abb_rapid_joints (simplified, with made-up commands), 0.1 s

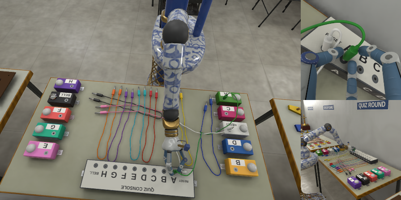R joints 8 58 9 94 -13 -34 89, 768 14 77, 88 13 -46, 14 -99 0, 27, tips 0 -24 146, 22 12 147, -12 10 144. Torso joints 531. Base. Camera 858 -105 844, -49 -1 -87, -7 100 3
MoveAbsJ [8.4,57.9,8.6,94.4,-13.1,-33.8,88.9], v10, fine, tool0;
g_MoveTo 26.9;
Set_thumb [0.0,-23.7,146.2];
Set_index [21.7,11.7,147.3];
Set_middle [-12.4,10.2,144.4];
Set_torso [530.6];
Set_base [0.0,0.0,0.0];

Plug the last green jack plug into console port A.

MoveAbsJ [8.6,58.2,8.7,94.3,-13.3,-33.8,89.0], v30, fine, tool0;
g_MoveTo 34.7;
Set_thumb [0.0,-23.1,147.2];
Set_index [20.6,11.4,147.1];
Set_middle [-27.8,13.2,147.9];
Set_base [0.1,0.0,0.0];
